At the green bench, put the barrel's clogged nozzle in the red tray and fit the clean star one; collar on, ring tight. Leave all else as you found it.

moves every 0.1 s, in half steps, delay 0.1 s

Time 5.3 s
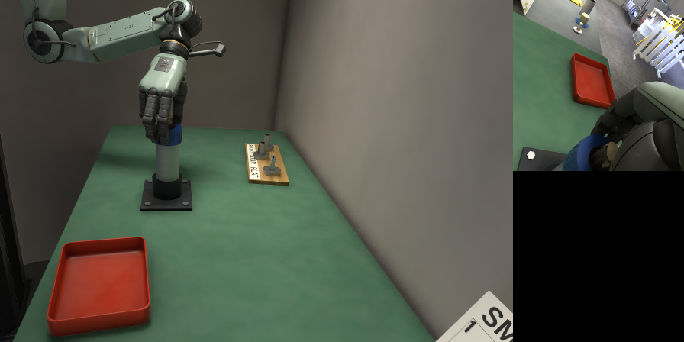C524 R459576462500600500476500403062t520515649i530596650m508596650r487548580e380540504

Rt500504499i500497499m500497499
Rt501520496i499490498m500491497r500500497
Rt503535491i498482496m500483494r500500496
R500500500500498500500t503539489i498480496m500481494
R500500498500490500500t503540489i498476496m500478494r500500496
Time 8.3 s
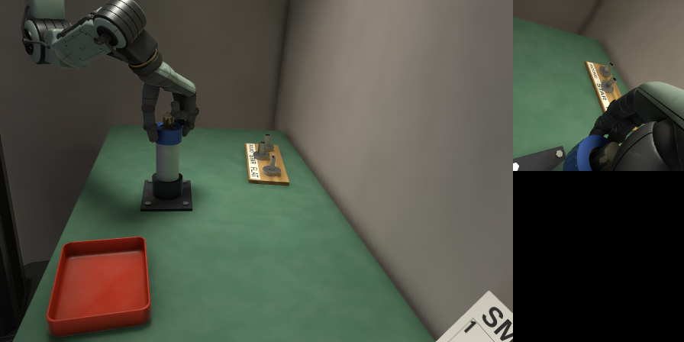C524 R460576461500600500562500578057t520517649i532594650m507594650r487549574e384539492

R498502500500554502500t499494500i500506500m500506500r500500501
R500502500500580500500i499507500r500500503
R500500502500586500500i499504500m501503500r500499504
R498498502498580500500t500499500r500499504
R498500500498574498500
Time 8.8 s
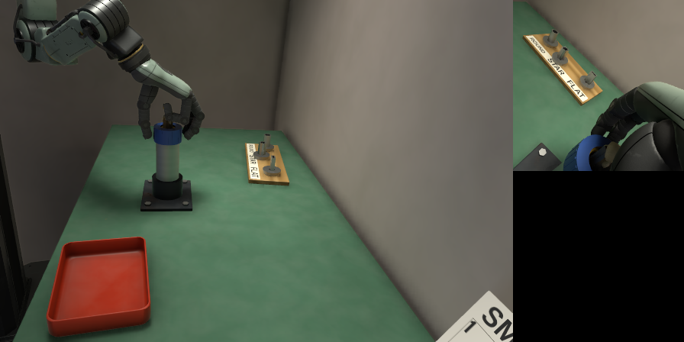C524 R459576461499600501597501523069t519512649i531600650m508600650r487548578e371541506

R500500500498568498500
R500500500498562498500
R500500500500558498500
R500500500500556500500
R500500500498556500500
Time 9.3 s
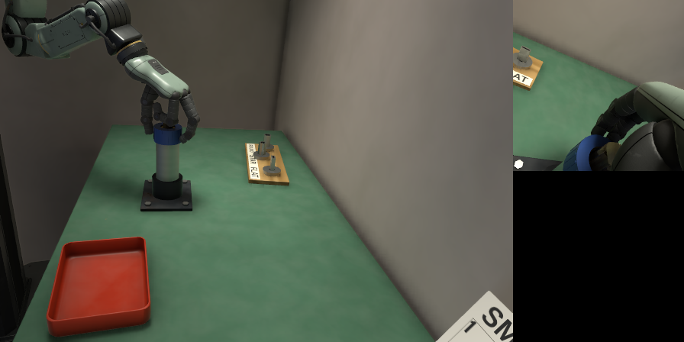C524 R459576461500600501593501464069t519512649i531600650m508600650r487548579e360540513

R500500502498554500500
R500500502498554498500
R500500500500554500500
R500500500500556500500
R502500500500560500500
